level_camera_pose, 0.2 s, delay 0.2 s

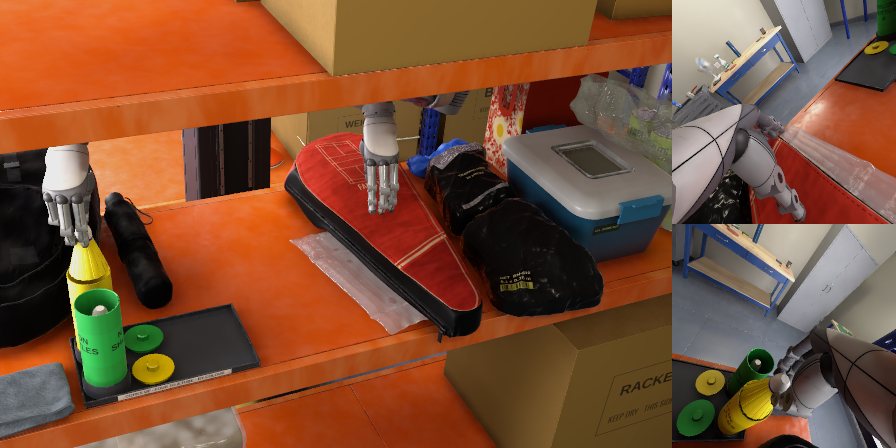R -379 800 1146, 0 100 -7, 3 -7 -100, 17, tips 15 29 134, 26 64 136, 7 60 135, -11 46 60. L 117 877 1454, 0 100 0, -15 0 99, 104, tips 9 10 133, 25 -112 135, 6 -113 135, -11 -113 131. Base. Camera 1064, 3 55 83, 100 -5 0
R405700536500600493503493400017t500500500i500500500m500500500r500500500 L529719614500600500485500599104t500500500i500500500m500500500r500500500 B500500500

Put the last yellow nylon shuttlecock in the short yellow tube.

R405709536500600493503493400002t501512497i499493497m500497499r500499501 L529719613
